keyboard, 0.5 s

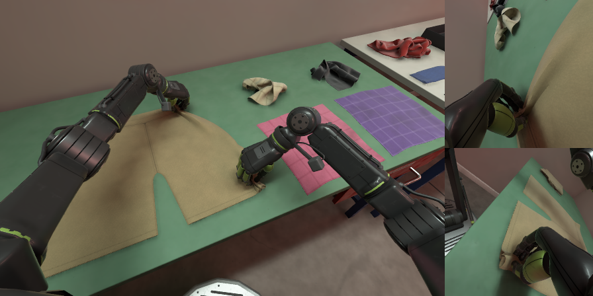R 90 539 320, -1 100 1, -96 -1 -29, 6, tips 16 38 122, 20 59 125, 4 60 125, -13 57 122, -28 59 109. L -169 538 632, -21 95 23, -82 -4 -56, 14, tips 15 -33 124, 21 -61 125, 4 -63 125, -13 -58 122, -28 -60 109. Base. Head 6 51. Camera 1376, 0 78 63, 100 0 0

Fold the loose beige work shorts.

R> a1 s1 x6 thumb 0 4 0 index 0 -2 -1 middle 0 -2 0 ring 0 -1 0 little 0 -1 0 L> a1 x14 thumb 0 -4 -1 index 0 2 0 middle 0 3 0 ring 0 1 0 little 0 2 0
